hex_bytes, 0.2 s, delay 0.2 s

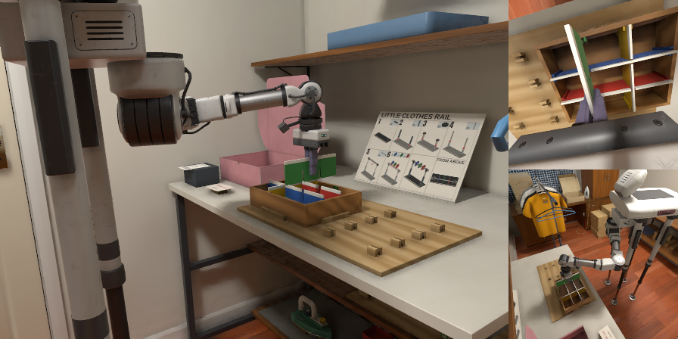R 155 237 1128, 0 100 0, -53 0 85, 3. Base. Camera 374, -1 20 98, 100 5 0

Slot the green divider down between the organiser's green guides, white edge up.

7FF803808800800800FEE800800800
